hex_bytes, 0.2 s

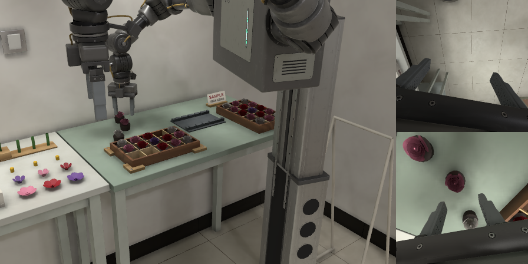R -301 647 1669, 1 100 0, 99 -1 -16, 58. L -194 284 785, 0 100 0, 33 0 -95, 110. Base. Camera 738, 0 40 92, 100 -1 0

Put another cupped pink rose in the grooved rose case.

8F37C981C800800800785800800800800800800000800800800
